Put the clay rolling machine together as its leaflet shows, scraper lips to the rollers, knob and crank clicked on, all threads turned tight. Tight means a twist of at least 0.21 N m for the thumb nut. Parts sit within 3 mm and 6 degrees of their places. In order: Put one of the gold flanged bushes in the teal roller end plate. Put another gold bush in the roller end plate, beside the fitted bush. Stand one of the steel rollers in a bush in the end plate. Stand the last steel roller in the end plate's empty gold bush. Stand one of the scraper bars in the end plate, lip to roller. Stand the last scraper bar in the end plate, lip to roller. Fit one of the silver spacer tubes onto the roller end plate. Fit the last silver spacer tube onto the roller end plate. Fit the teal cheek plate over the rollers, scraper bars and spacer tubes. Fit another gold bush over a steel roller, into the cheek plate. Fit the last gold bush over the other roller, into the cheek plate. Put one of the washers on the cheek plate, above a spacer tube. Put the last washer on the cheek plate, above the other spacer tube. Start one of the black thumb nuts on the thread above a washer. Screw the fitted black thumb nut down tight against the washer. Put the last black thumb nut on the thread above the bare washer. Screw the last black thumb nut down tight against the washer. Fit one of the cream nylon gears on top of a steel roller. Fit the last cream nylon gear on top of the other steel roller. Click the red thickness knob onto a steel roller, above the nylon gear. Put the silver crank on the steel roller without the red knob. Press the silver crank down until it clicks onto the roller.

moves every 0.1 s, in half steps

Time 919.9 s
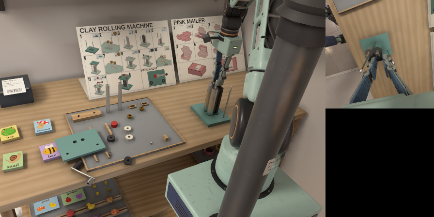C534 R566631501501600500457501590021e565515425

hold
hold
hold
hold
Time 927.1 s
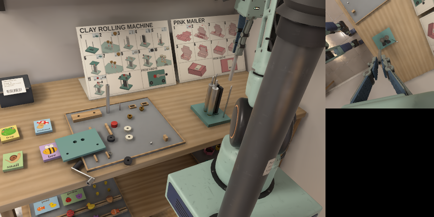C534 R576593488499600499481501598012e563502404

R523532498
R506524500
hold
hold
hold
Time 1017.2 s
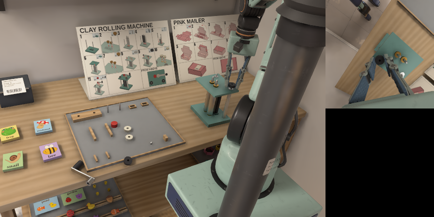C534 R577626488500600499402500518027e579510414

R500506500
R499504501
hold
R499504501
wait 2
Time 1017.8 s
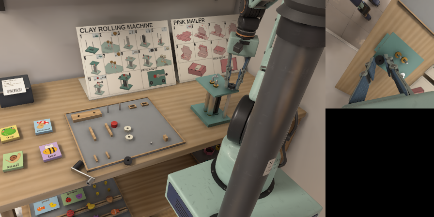C534 R577626488500600499402500518027e579510414

R499502501500548500500
R500502503500596500500
R500502503500616500500
R500502503500618500500
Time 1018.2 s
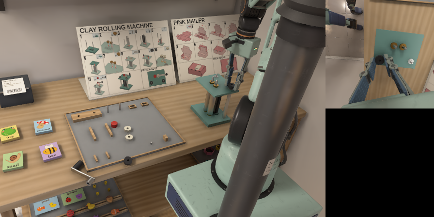C534 R577626488500600499434501575027e576509415

R499502501500618500500
R499502501500618500500
R500502500500618500500
R500502500500618500500
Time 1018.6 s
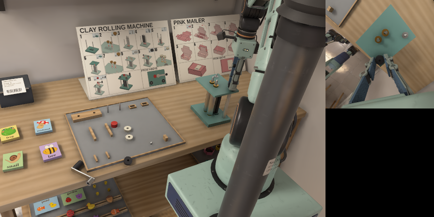C534 R577627488500600500516500599027e570508415

R499502501499618499500
R499502501499616499500
R499502501500618500500
R499502501500616500500
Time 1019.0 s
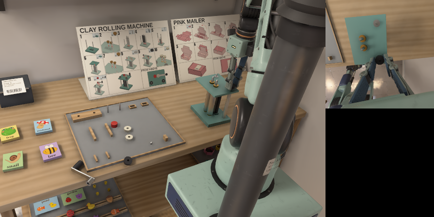C534 R577627488500600500586500551027e565508415

R499502501500616500500
R499502501500618500500
R499502501500618500500
R499502501500616500500
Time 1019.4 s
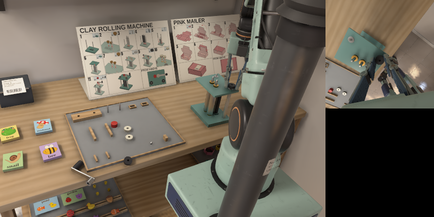C534 R577626488501600500594499466027e559508416

R499502501500616500500
R499502501500616500500
R499502501500616500500
R499502501500616500500
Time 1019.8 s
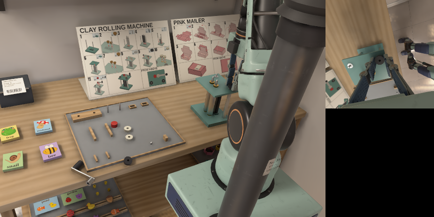C534 R577626488501600500534499406027e554509417

R499502501500616500500
R500502503500616500500
R500502503500616500500
R500502503499616499500
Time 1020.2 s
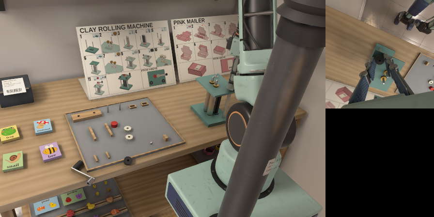C534 R577626488501600500450500413027e547510419

R500502503499616499500
R500502503500616500500
R500502503500616500500
R500502503500616500500
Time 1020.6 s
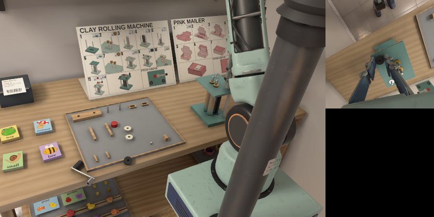C534 R577626488501600499402501483027e540513421

R500502503500616500500
R501502501500610500500e457524515
R500502503500568500500
R500502503500524500500
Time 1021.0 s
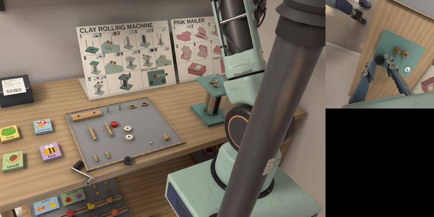C534 R577626488501600499410501544027e533517423

hold
hold
R500502503500498500510
R500502503500498500508
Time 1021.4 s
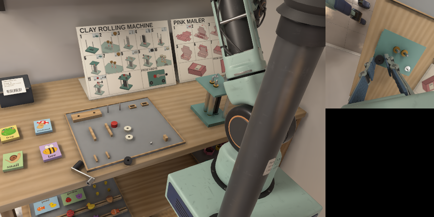C534 R577626489501600499411501545035e532517424

hold
hold
R501500499500492500500
R499500499500452500500
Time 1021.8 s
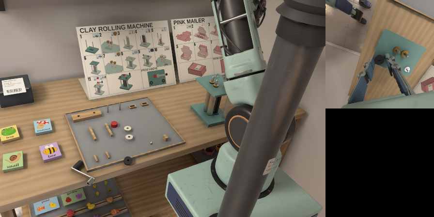C534 R577627489501600499408501538035e533517424

R499500499500408500500
R500500500500388500500
R500498500500382500500
R500498500500382500500
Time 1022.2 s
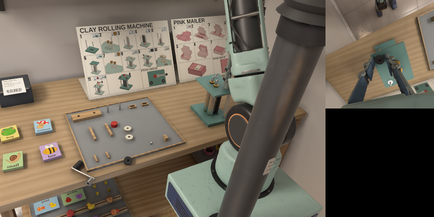C534 R577626489502600499409501457035e539513421

R499500499500384500500
R499500499501384501500
R500500500501382501500
R501500499500382500500
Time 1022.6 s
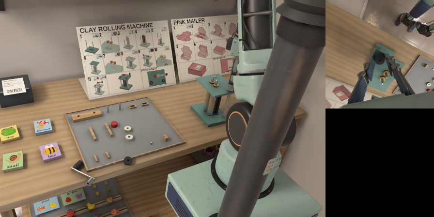C534 R577627488501600500464500407035e547510419

R500500500500384500500
R500500500499386501500
R501500499500384500500
R500500500500382500500
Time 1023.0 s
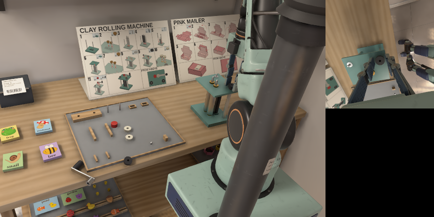C534 R577627488501600500549499413035e553509418

R499500499500384500500
R500500500500384500500
R503500500500384500500
R503500500500384500500
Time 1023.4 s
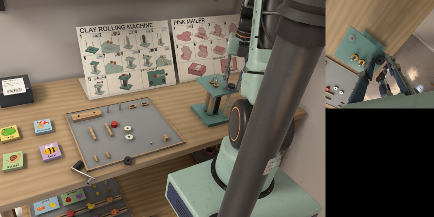C534 R577627488501600500600499493035e559508416

R500500500500386500500
R500500500500384500500
R500500500500384500500
R501500501500384500500
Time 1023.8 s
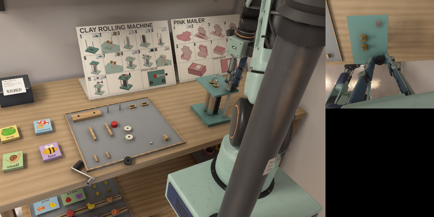C534 R577627488500600500570500572035e564508416

R501500501500386500500
R500500500500384500500
R500500500500384500500
R499500501500384500500
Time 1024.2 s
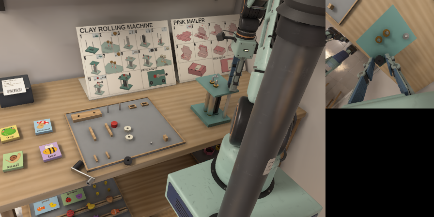C534 R577627488500600499490501599035e569508415

R500500503500382500500
R500500500500382500500
R500500500500384500500
R499500499500384500500
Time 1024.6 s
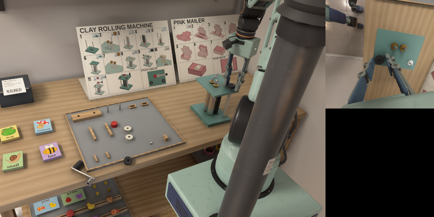C534 R577627489500600499417501556035e575509415

R499500501500392500465
R500500500500432500500
hold
hold
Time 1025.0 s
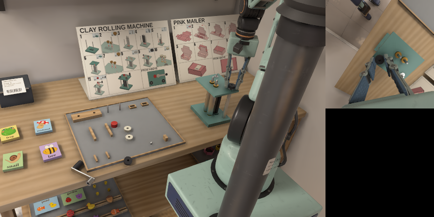C534 R577627489501600499402501518026e578509414

hold
R500500500499500501500
hold
hold
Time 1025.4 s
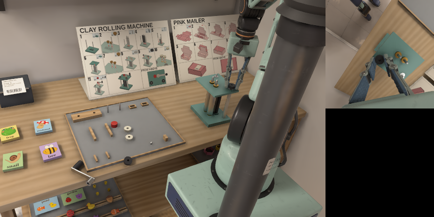C534 R577627489500600499402500518025e578510415

R499500499501548499500
R500500500500598500500
R500500500500616500500
R500500500500614500500
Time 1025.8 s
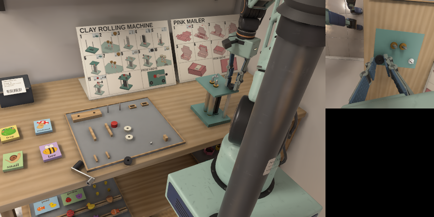C534 R577627488500600499434501575025e574509415

R500500500500616500500
R499500501500618500500
R499500501500616500500
R499500501500614500500
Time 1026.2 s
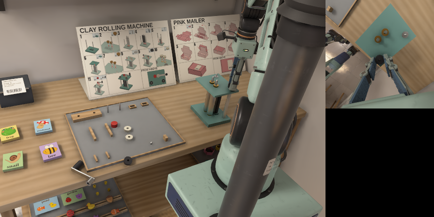C534 R577627488500600499516501599025e569508415

R499500501500616500500
R499500501500616500500
R497500503500616500500
R497500503500614500500
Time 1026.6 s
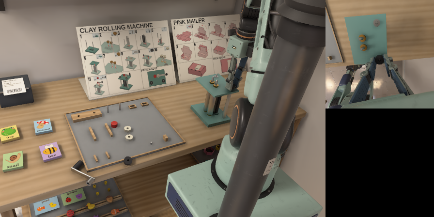C534 R577627488500600500586500551025e564508416

R497500503500616500500
R498500504500616500500
R498500504500616500500
R498500504500616500500
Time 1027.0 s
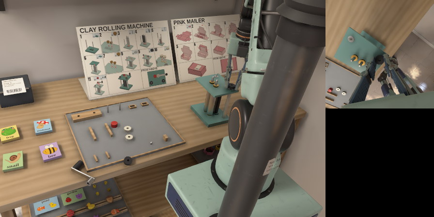C534 R577627488500600500594500467025e558508416

R500500503500616500500
R500500503500616500500
R500500503500616500500
R500500503500616500500
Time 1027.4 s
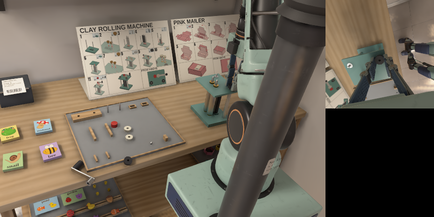C534 R577627488501600500535500406025e553509417

R500500503500614500500
R500500503500616500500
R501500501500618500500
R501500501500616500500
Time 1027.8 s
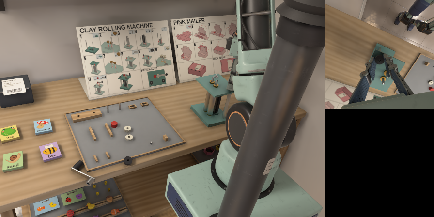C534 R577627488501600500451501413025e546510419

R501500501500614500500
R501500501500616500500
R501500501500618500500
R501500501499618501500
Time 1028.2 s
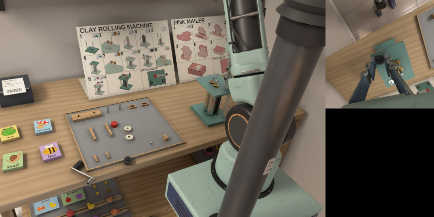C534 R577627489501600500402501482025e539513421

R500500500499616501500
R500500500500608500500e456526514
R500500500500566500500
R500500500500524500500
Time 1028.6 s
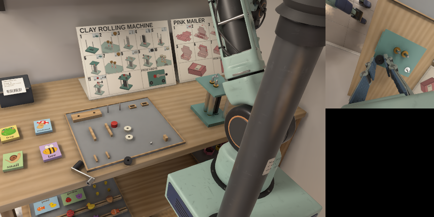C534 R577627489501600499410501543025e531518424

hold
hold
R499500501500500500510
hold
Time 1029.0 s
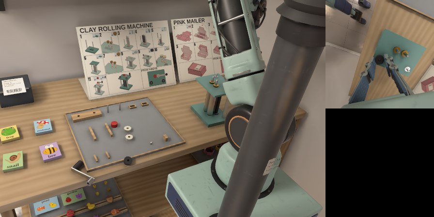C534 R577627489501600499410501544031e531518424

hold
hold
R501500499500492500500
R501500499500452500500
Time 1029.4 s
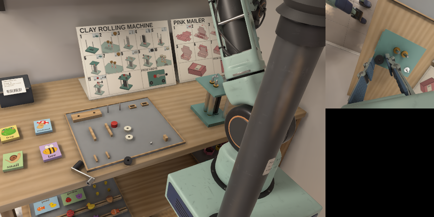C534 R577627489501600499407501537035e531518424

R499500499500412500500
R500500500500392500500
R500500500500390500500
R500500500500390500500
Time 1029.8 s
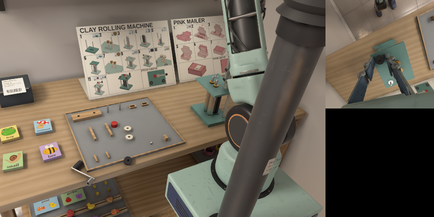C534 R577627489501600499408501460035e538514422

R499500499500388500500
R499500499500388500500
R500498500500390500500
R500500500500388500500
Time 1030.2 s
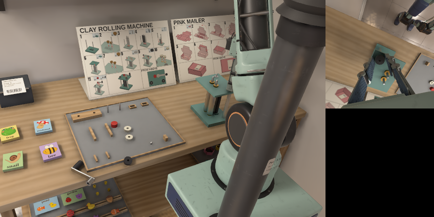C534 R577627488502600499469500405035e545511420

R500500500501388501500
R500500500500390503500
R501498499500388500500
R500500497500390500500
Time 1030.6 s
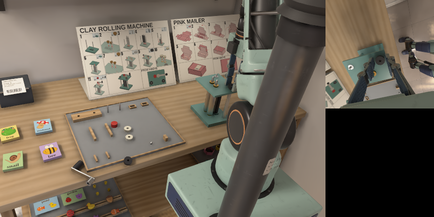C534 R577627488501600500550499414035e552509418

R499500499500390500500
R500500500500388500500
R503500500500388500500
R503500500500390500500
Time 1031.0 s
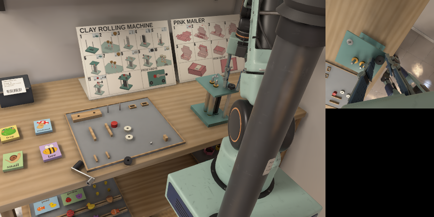C534 R577627488501600500598499479035e557508417

R500500500500390500500
R500500500500390500500
R500500500500388500500
R501500501500388500500
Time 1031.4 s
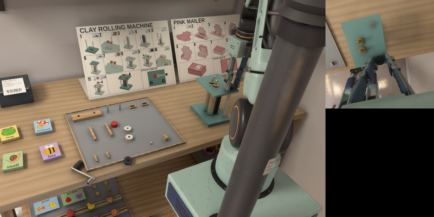C534 R577627488500600500581500559035e562508416

R501500501500388500500
R500500500500390500500
R500500500500388500500
R500500500500388500500
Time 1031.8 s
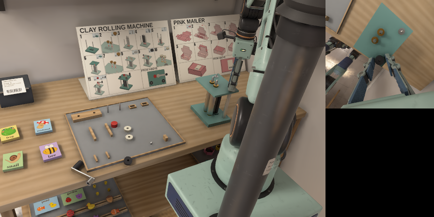C534 R577627488500600499510501599035e567508415

R500500503500390500500
R500500503500388500500
R500500500500390500500
R499500499500388500500
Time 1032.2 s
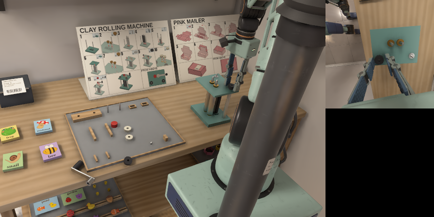C534 R577627489500600499433501574035e572509415

R499500499500398500465
R500500500500434500500
hold
hold
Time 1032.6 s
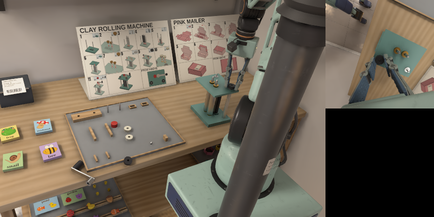C534 R577627488501600499409501542025e576509415

hold
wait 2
R499500501
hold
hold
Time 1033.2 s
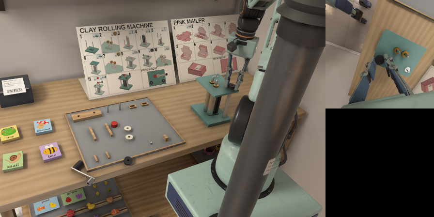C534 R577627488501600499410501543025e575509415

R499500501500546500500
R500500500500594500500
R500500500500610500500
R500500500500612500500
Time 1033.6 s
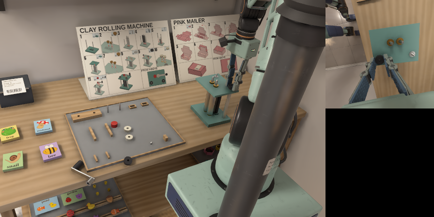C534 R577627488500600499454501589025e572509415

R499500501500610500500
R499500501500610500500
R499500501500612500500
R499500501500612500500
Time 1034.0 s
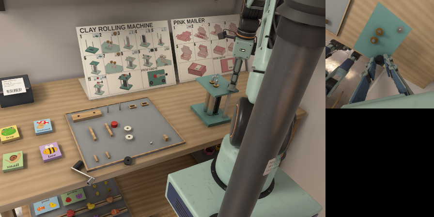C534 R577627488500600499536501593025e567508416

R499500501500612500500
R499500501500612500500
R499500501500612500500
R499500501500612500500
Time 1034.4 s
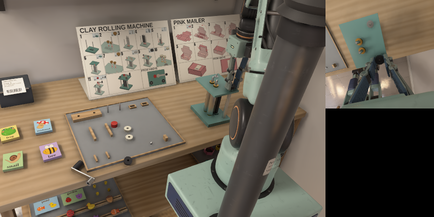C534 R577627488500600500593500536025e562508416

R499500501500612500500
R499500501500612500500
R500500503500612500500
R500500503500612500500
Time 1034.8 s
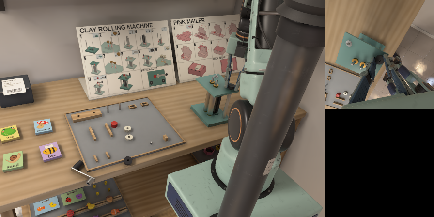C534 R577627488500600500589500454025e557508417

R500500503500612500500
R500500503500612500500
R500500503500612500500
R500500503499614499500
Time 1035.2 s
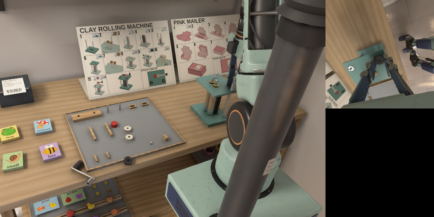C534 R577627488501600500525500403025e551509418

R500500503499612499500
R500500503500612500500
R501500501500612500500
R501500501500612500500
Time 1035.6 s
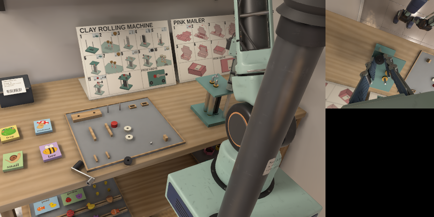C534 R577627488501600500444500417025e545511420

R501500501499612499500
R501500501499612499500
R501500501500612500500
R501500501500612500500
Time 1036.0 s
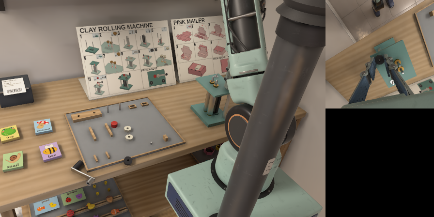C534 R577627488501600499401501486025e538514422

R501500501500610500500
R500500500500606500500e454530515
R500500500500566500500
R499500501500522500500
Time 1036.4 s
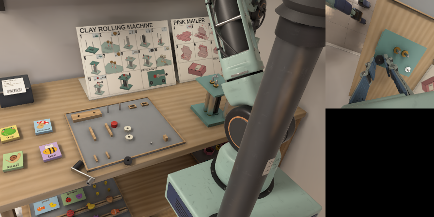C534 R577627488501600499411501545025e530519424

hold
hold
R499500501500500500510
hold
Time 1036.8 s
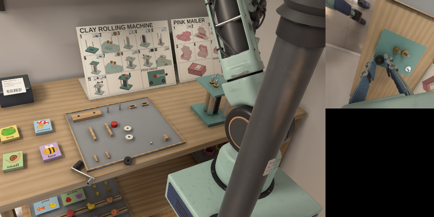C534 R577627489501600499411501546028e529519424

hold
R501500499
R501500499500490500500
R501500499500452500500
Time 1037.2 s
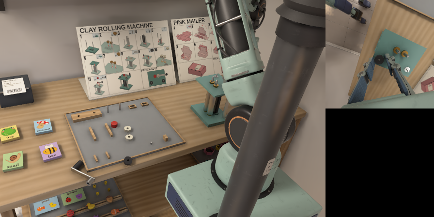C534 R577627489501600499408501538035e530519424

R499500499500412500500
R500500500500394500500
R500500500500390500500
R500500500500388500500
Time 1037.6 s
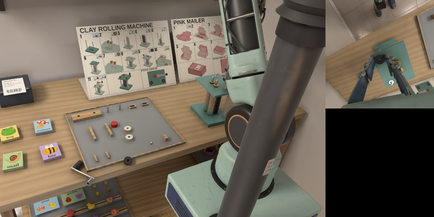C534 R577627489501600499408501461035e537515422

R499500499500390500500
R499500499500388500500
R499500499500390500500
R500500500500390500500
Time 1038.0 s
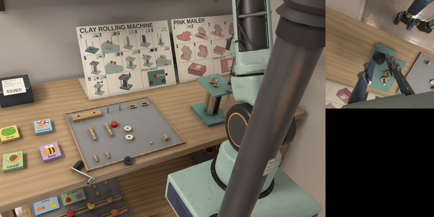C534 R577627488502600500467500406035e544512420

R500500500500388500500
R500500500500390500500
R500500500499388501500
R500500497499388501500
